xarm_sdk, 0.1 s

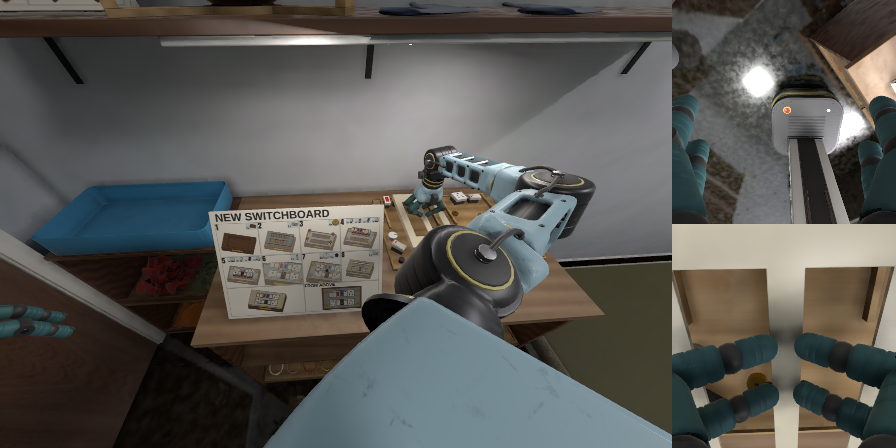R 191 -712 80, -1 -5 -100, -76 -65 4, 9, tips 19 -11 108, 19 14 110, -19 14 110, -19 -11 109. L 523 142 271, 0 0 -100, 0 -100 0, 112, tips 19 66 131, 19 -66 131, -19 -66 131, -19 66 131. Base. Head -54 46. Camera 99 -68 626, 40 -57 -72, -81 -58 0
right.set_servo_cartesian([190.9, -712.2, 80.0, 178.0, -1.9, -49.7])
right.set_gripper_position(67)
right.move_thumb(18.6, -11.2, 108.3)
right.move_index(18.6, 13.8, 109.9)
right.move_middle(-18.6, 13.8, 110.1)
right.move_ring(-18.6, -11.2, 108.9)
left.set_servo_cartesian([522.9, 141.8, 270.8, -179.9, 0.1, 0.0])
left.set_gripper_position(850)
left.move_thumb(18.6, 66.1, 131.0)
left.move_index(18.6, -66.1, 131.0)
left.move_middle(-18.6, -66.1, 131.0)
left.move_ring(-18.6, 66.1, 131.0)
base.move(0.0, 0.0, 0.0)
head.move(-54.4, 45.8)

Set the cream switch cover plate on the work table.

right.set_servo_cartesian([197.2, -708.2, 82.4, 178.0, -1.8, -49.6])
right.set_gripper_position(0)
right.move_thumb(18.6, -4.0, 103.4)
right.move_index(18.6, 1.0, 100.5)
right.move_middle(-18.6, 1.7, 100.9)
right.move_ring(-18.6, -1.0, 101.6)
left.set_servo_cartesian([523.0, 141.7, 270.7, -180.0, 0.1, 0.0])
head.move(-54.2, 45.8)
